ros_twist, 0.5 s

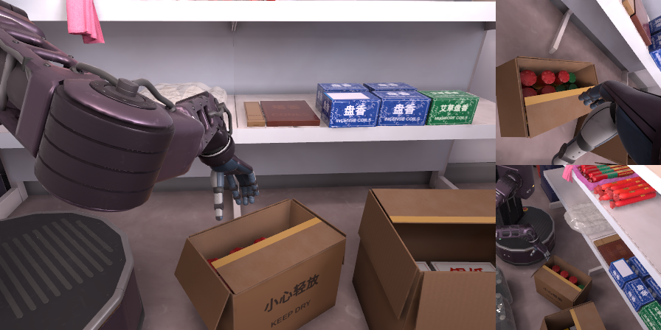R 337 -335 408, -16 -29 -94, 92 31 -25, 81, tips 13 -10 103, 18 89 104, 3 90 105, -11 90 102, -24 88 86. Camera -45 -713 765, 67 59 -45, 66 -75 0

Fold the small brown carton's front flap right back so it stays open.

twist: {linear: {x: 0.126, y: 0.027, z: -0.110}, angular: {x: -0.42, y: 0.32, z: 0.55}}
gripper: {position: 0.081}
thumb: {thumb_x: 0.000, thumb_y: 0.000, thumb_z: 0.000}
index: {index_x: 0.000, index_y: 0.000, index_z: 0.000}
middle: {middle_x: 0.000, middle_y: 0.000, middle_z: 0.000}
ring: {ring_x: 0.000, ring_y: 0.000, ring_z: 0.000}
little: {little_x: 0.000, little_y: 0.000, little_z: 0.000}
